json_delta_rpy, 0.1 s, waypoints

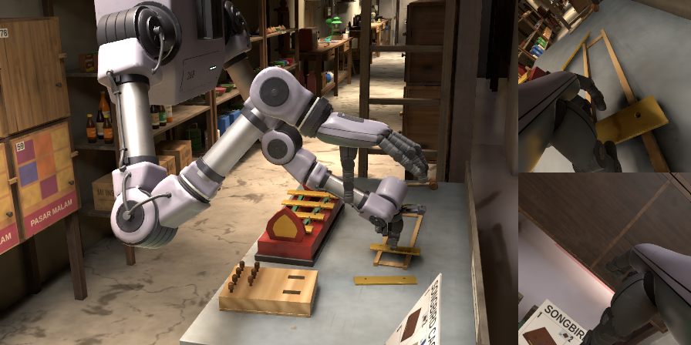R 521 -326 439, 36 1 -93, 92 14 35, 96, tips 15 -12 123, 26 105 124, 5 106 125, -16 106 122, -40 102 103. L 478 389 26, 0 1 -100, 11 -99 -1, 27, tips 15 -17 108, 24 -76 110, 5 -43 74, -11 -40 66, -27 -37 59. Base. Camera 618 -1226 728, -30 91 -29, 95 31 -3

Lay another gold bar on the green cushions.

{"right": {"position": {"x": 0.2, "y": -0.1, "z": -0.1}, "rotation": {"roll": 0.0, "pitch": 0.5, "yaw": -0.2}}, "left": {"position": {"x": 0.4, "y": -0.3, "z": -11.6}, "rotation": {"roll": 0.0, "pitch": -0.2, "yaw": 0.5}, "thumb": {"thumb_x": 0.1, "thumb_y": 0.2, "thumb_z": -0.2}, "index": {"index_x": -0.3, "index_y": -0.1, "index_z": -0.1}, "middle": {"middle_x": 0.0, "middle_y": 0.3, "middle_z": -0.7}, "ring": {"ring_x": -0.1, "ring_y": -0.2, "ring_z": -0.5}, "little": {"little_x": -0.3, "little_y": 0.1, "little_z": 0.1}}, "base": {"forward": -0.1, "left": 0.7, "turn_left": 0.0}}
